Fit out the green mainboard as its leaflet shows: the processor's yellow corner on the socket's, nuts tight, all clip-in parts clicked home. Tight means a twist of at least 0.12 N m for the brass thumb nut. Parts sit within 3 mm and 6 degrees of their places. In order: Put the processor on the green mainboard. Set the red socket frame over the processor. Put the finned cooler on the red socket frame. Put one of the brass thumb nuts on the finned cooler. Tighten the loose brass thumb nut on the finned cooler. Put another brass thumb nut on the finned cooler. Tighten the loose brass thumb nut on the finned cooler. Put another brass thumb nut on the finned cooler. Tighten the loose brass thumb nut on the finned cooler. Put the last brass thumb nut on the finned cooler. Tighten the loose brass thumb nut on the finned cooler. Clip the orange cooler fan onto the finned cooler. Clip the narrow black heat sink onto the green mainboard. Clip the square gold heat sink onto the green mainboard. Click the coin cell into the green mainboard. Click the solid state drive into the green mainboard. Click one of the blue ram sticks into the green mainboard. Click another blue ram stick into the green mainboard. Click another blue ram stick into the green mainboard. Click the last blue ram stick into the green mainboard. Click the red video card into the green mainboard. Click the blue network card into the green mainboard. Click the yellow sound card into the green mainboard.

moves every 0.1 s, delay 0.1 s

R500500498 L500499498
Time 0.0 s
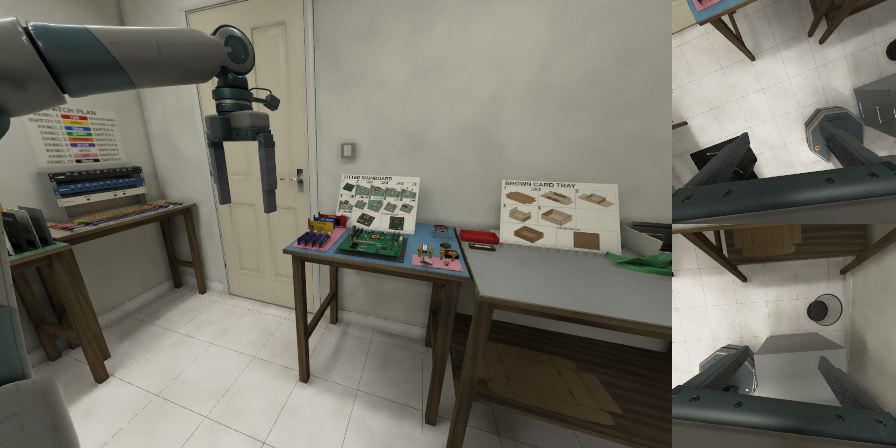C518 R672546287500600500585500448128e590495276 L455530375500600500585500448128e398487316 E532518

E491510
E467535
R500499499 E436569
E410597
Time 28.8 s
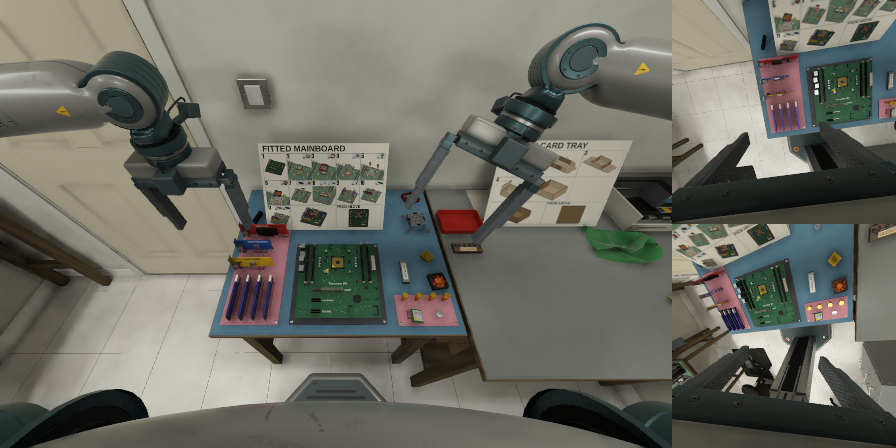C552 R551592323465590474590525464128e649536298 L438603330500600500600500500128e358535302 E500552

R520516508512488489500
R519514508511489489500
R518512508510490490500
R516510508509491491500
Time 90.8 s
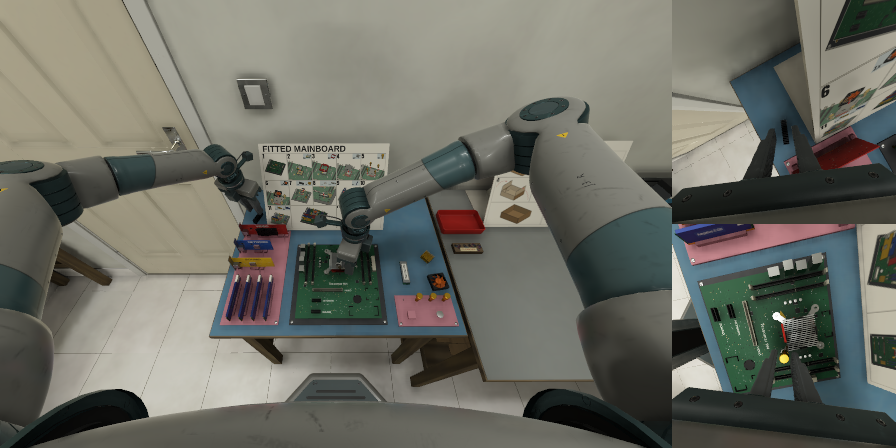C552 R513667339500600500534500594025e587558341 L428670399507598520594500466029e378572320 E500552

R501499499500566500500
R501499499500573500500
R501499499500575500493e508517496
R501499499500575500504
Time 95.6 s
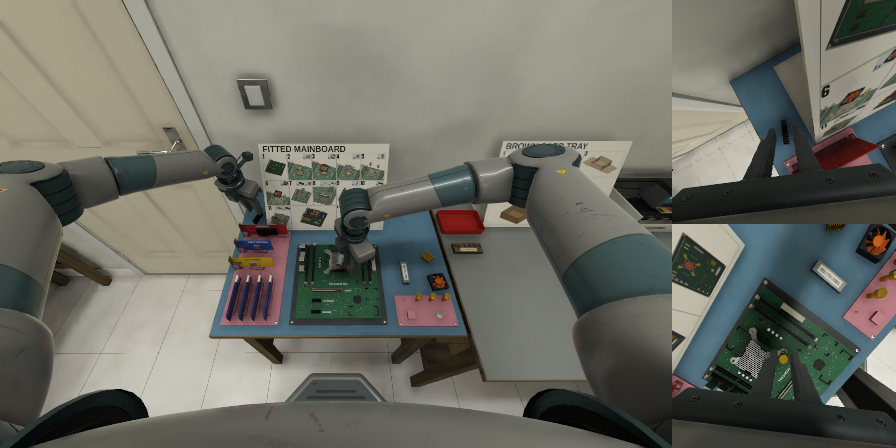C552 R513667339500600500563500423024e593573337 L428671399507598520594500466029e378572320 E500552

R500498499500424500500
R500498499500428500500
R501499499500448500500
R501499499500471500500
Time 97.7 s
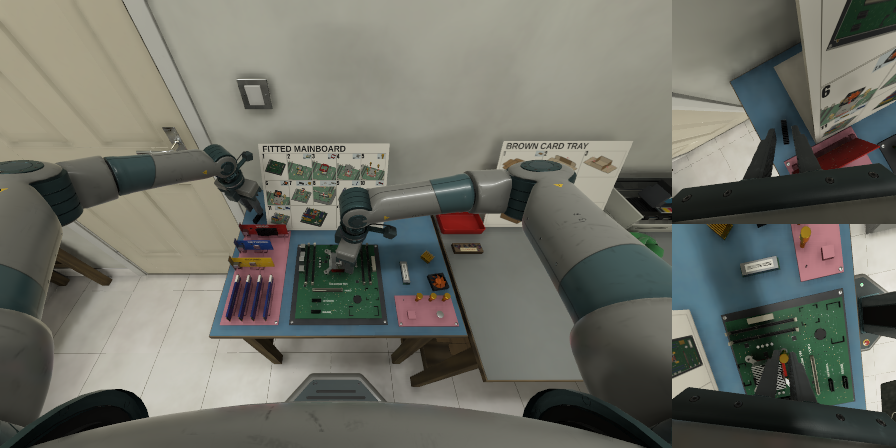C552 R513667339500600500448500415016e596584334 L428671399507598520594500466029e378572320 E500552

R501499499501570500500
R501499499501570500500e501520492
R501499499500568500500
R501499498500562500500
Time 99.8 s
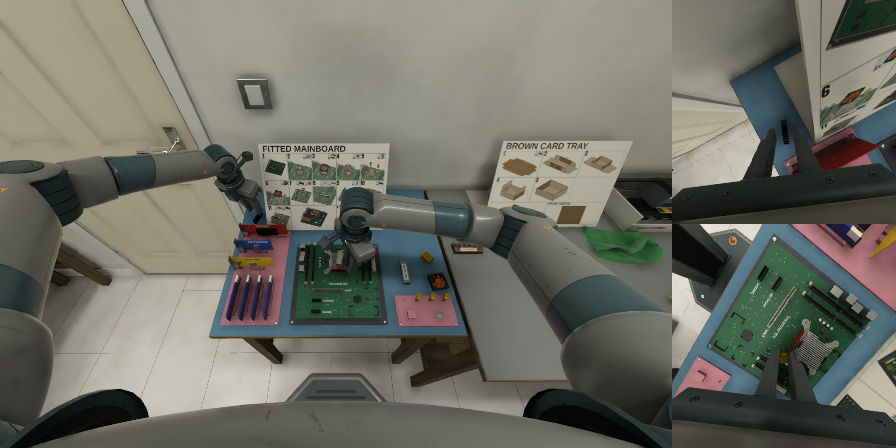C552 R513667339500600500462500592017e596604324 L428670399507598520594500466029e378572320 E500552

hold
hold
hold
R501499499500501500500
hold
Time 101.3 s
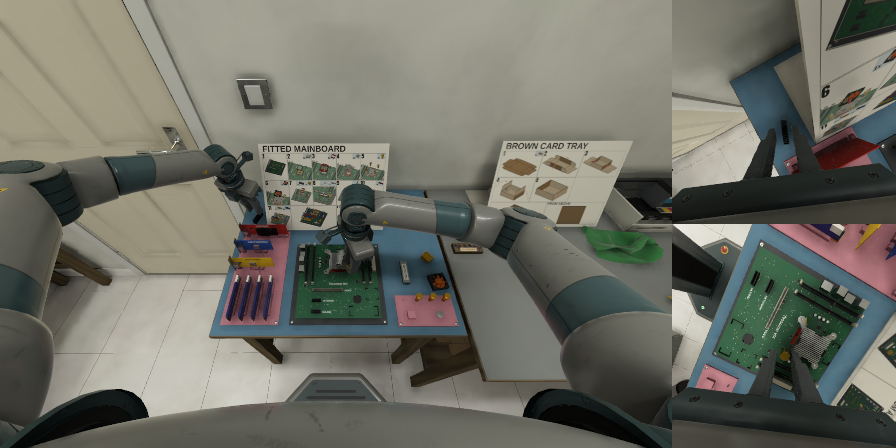C552 R514662339500600500463500593026e597603325 L428671399507598520594500466029e378572320 E500552

R534487486500452500500e534473499
R537493485500447500505
R536497484500445500500
R534499485500445500500
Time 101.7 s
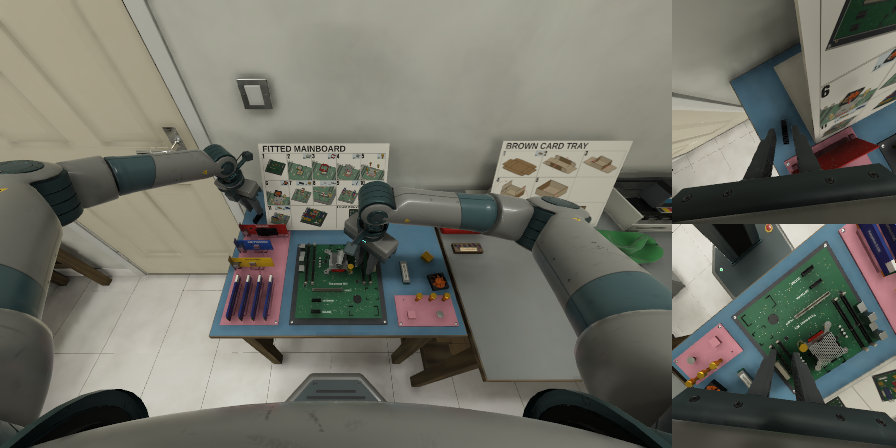C552 R523659335500600500424500565031e606596324 L428670399507598520594500466029e378572320 E500552

R533500485500445500500
R533501486499445500500
R533502487499445500500e530478489
R532503486500445500500
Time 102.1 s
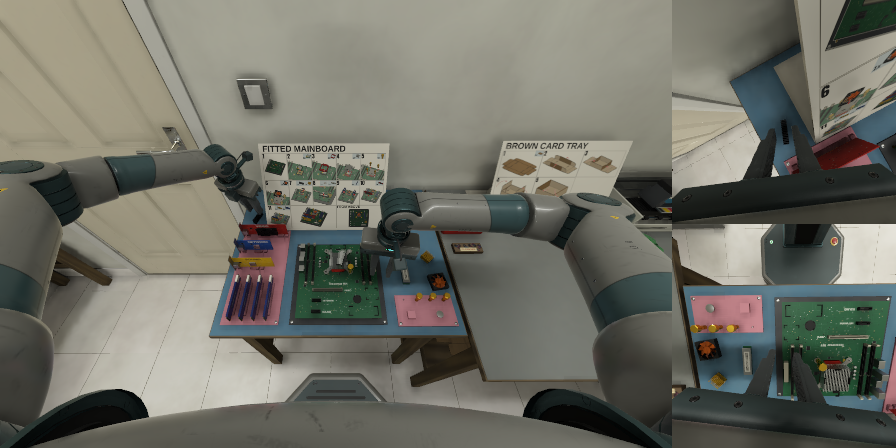C552 R535659330500600500400500500031e619588320 L428670399507598520594500466029e378572320 E500552

R532503486500444500500
R532504485500444500500
R533504486500444500500
R534505486500445500500e529481481
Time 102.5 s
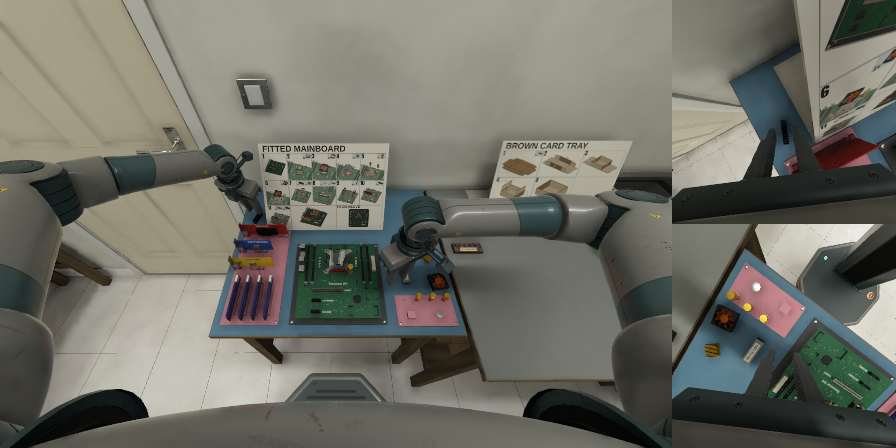C552 R544660326500600501415500447031e627584316 L428670399507598520594500466029e378572320 E500552

R536506485500445500500
R537506484500447499500
R534507485499457499500
R528507487499469500500
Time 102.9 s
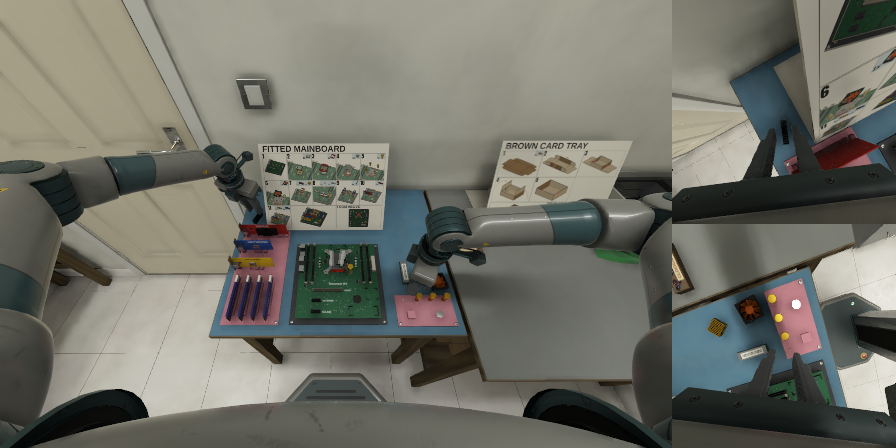C552 R556663322500600501461501408031e637578309 L428670399507598520594500466029e378572321 E500552

R518505492499482500500
R509503495
hold
hold
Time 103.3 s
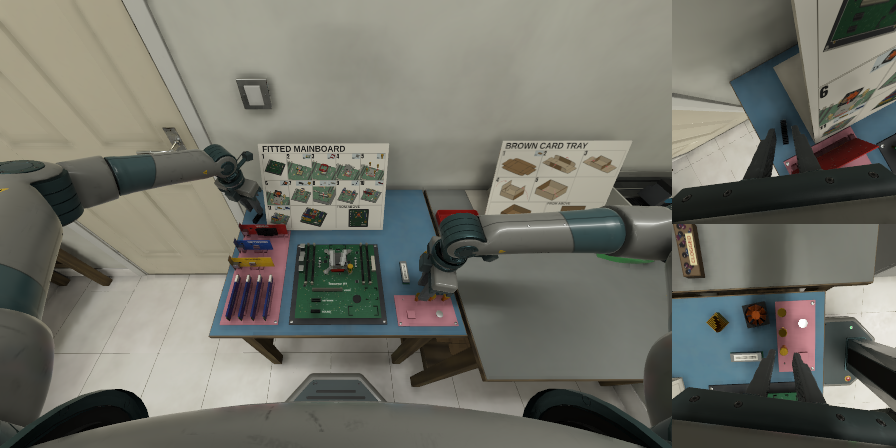C552 R562664320500600500481500402031e642576304 L428670399507598520594500466029e378572321 E500552

hold
hold
hold
R499499499
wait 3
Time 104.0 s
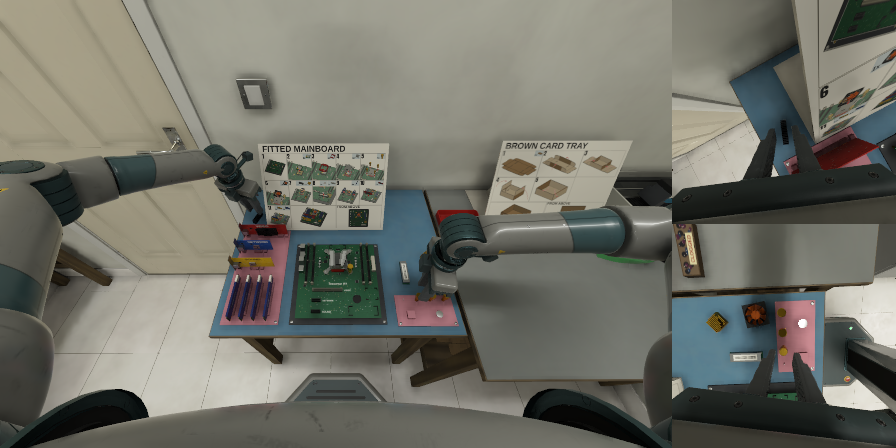C552 R562665319500600500482500402031e642576304 L428670399507598520594500466029e378572321 E500552

hold
R500507500
R500514500501500500500
R500519500
R500519499
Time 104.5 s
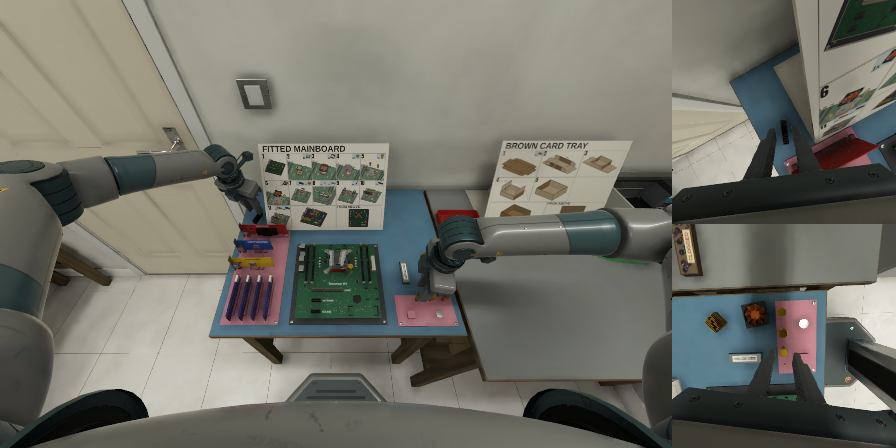C552 R562668320500600500482500402031e642578304 L428670399507598520594500466029e378572321 E500552

R500517499e497507501
R500515499
R500510499
R500506499
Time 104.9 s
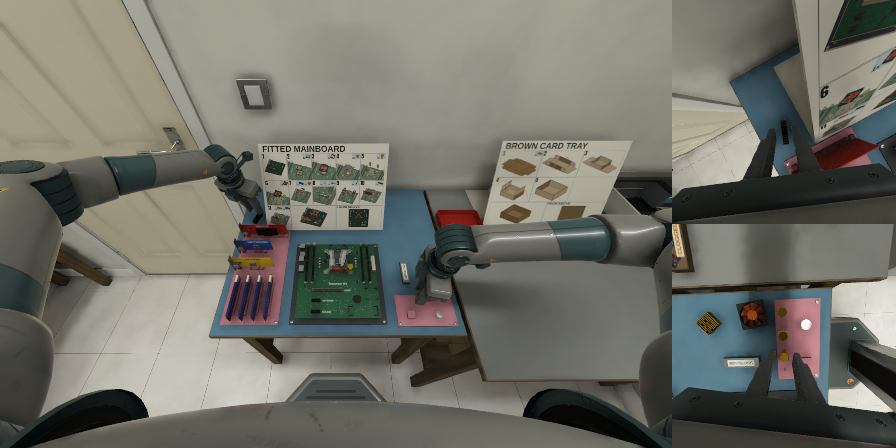C552 R562673320500600500481500402031e641580304 L428670399507598520594500466029e378572321 E500552

hold
hold
hold
R500499499500500500468
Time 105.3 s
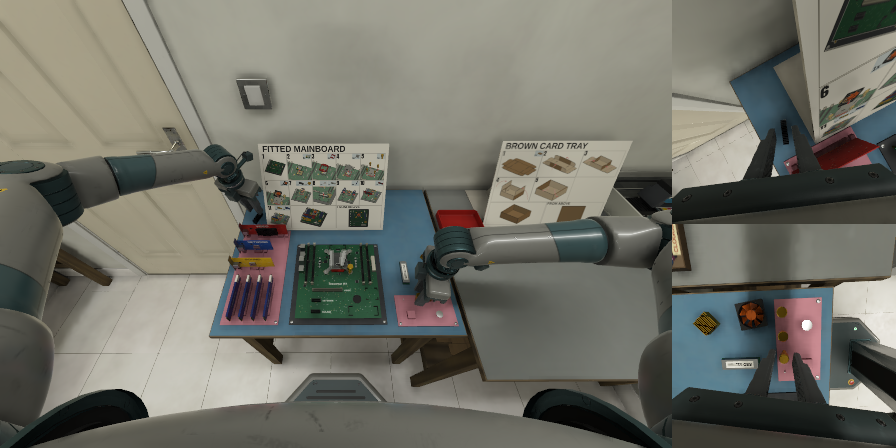C552 R562674320500600500482500402031e641581303 L428671399507598520594500466029e378572321 E500552

hold
hold
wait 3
R498488501
R493477503500497500500
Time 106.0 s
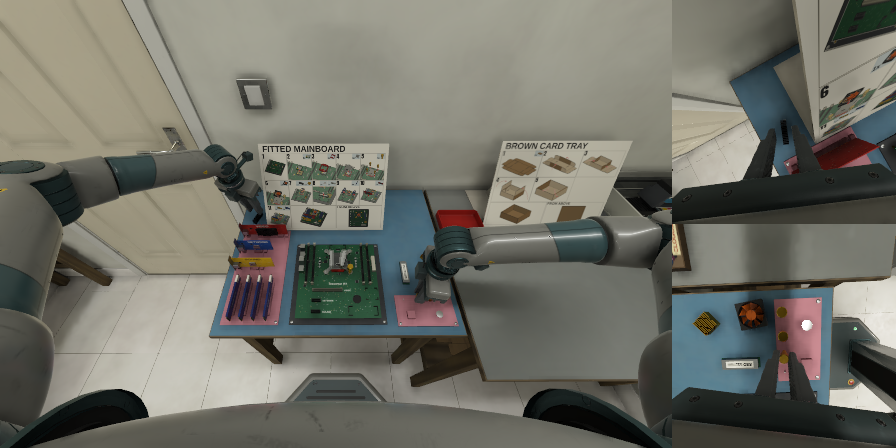C552 R562674320500600500482500402016e641581303 L428671399507598520594500466029e378572321 E500552

R481467510500483500500
R468464517500467500500
R458463523500453500500e463474545
R454464525500447500500
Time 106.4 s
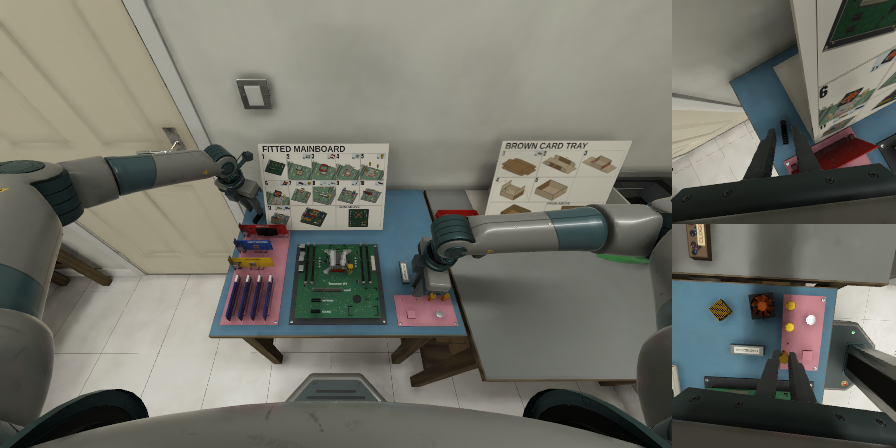C552 R555664324500600501503501400016e635575312 L428670399507598520594501466029e378572321 E500552

R454467525500444500500
R455469523500443500500
R456472523500443500500
R457474523500443500500e456474532
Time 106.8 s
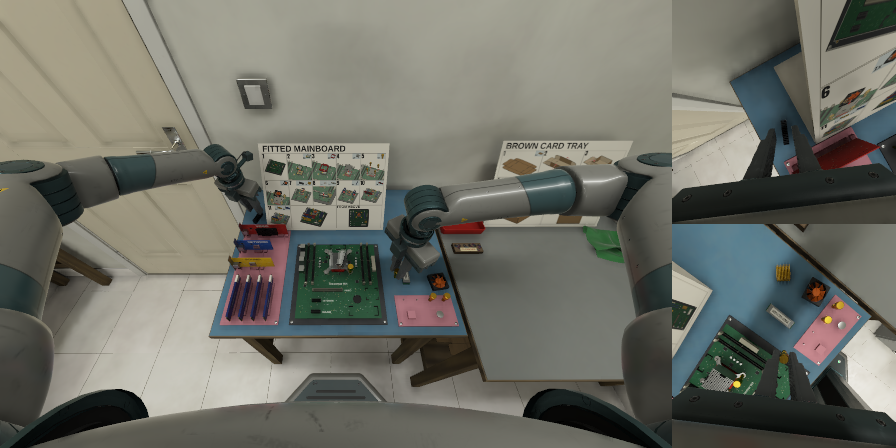C552 R542655331500600500555500416016e625568322 L428670399507598520594500466029e378572320 E500552

R457476523500443500500e456474529
R457477523500443501500
R456479523500442501500
R456481524501442501500
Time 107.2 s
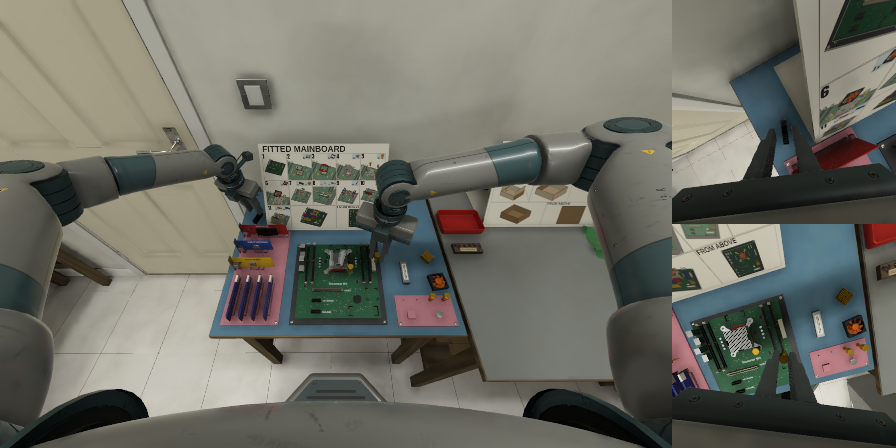C552 R528647338500600499594500467016e610560332 L428671399507598520594500466029e378572320 E500552

R455483525501443501500
R454486525501443500500
R453491526501443500500
R452499526501443500500
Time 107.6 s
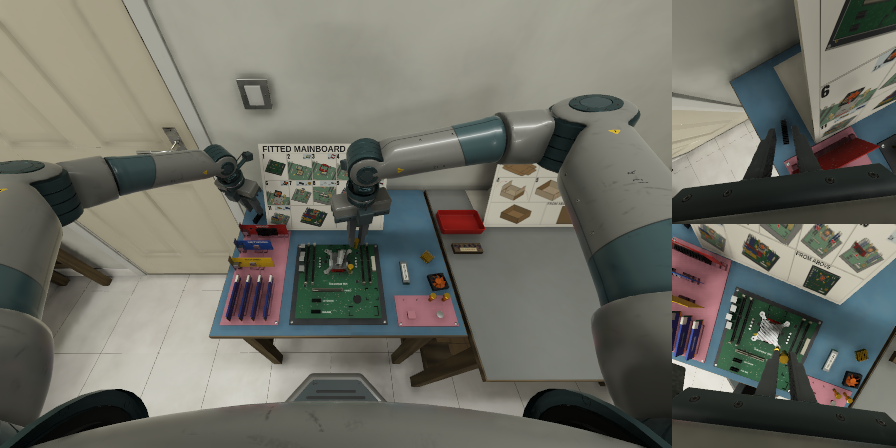C552 R511641348500600499592500538016e592554340 L428671399507598520594500466029e378572320 E500552

R454514525501444501500
R458530522501449501500e453519508
R471544515501463501500e464528504
R484551509e474532501
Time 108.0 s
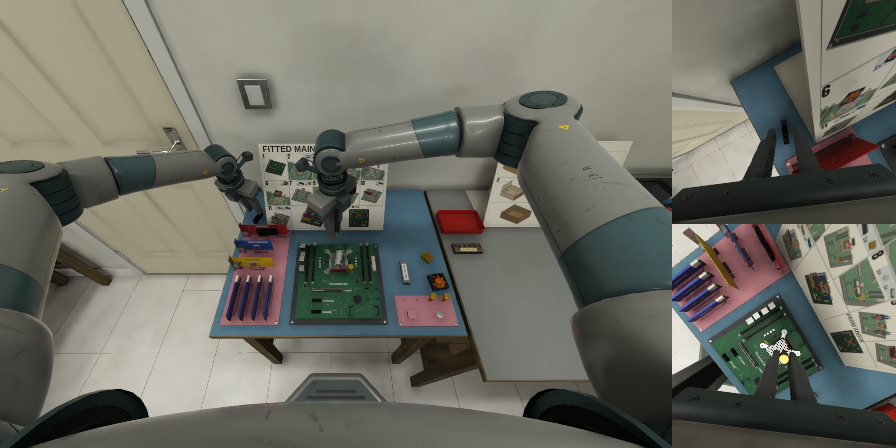C552 R498645355500600499559501581016e580557343 L428671399507598520594500466029e378572320 E500552

R494547503
R500539500
R501524499
hold
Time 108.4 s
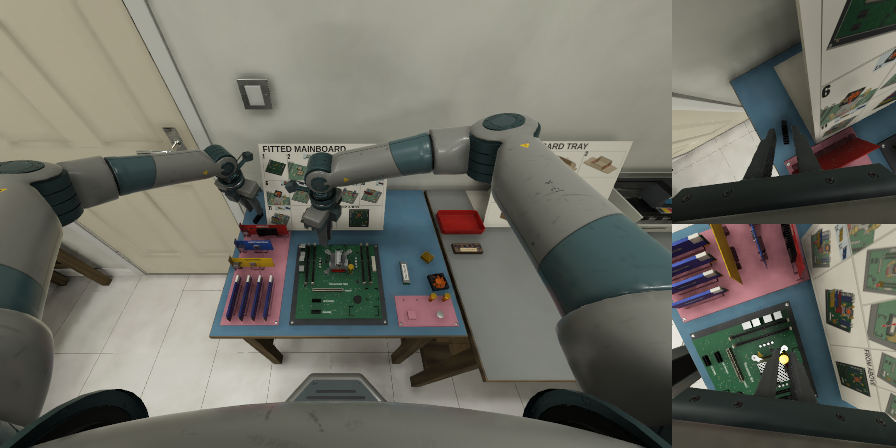C552 R494660358500600499544501590016e573566343 L428671399507598520594500466029e378572320 E500552

hold
hold
hold
hold
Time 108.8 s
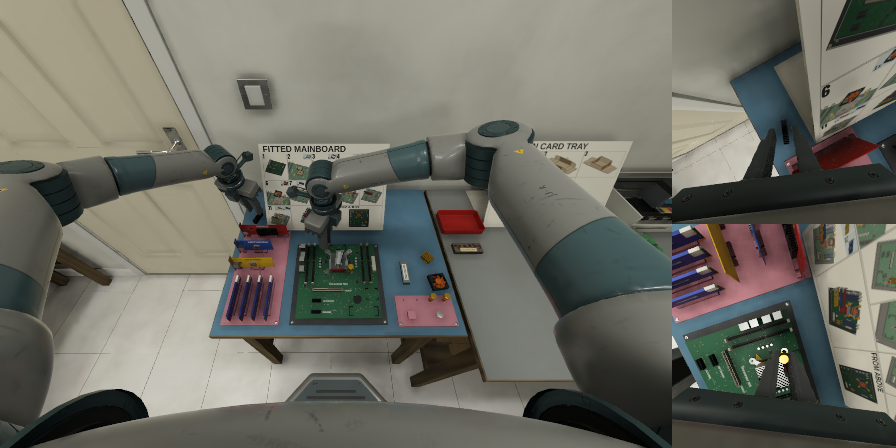C552 R494663358500600500544500590016e573568342 L428671399507598520594500466029e378572320 E500552

hold
R502499499
hold
R502499499
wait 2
R502501499500499499500
R502504499
R501506499
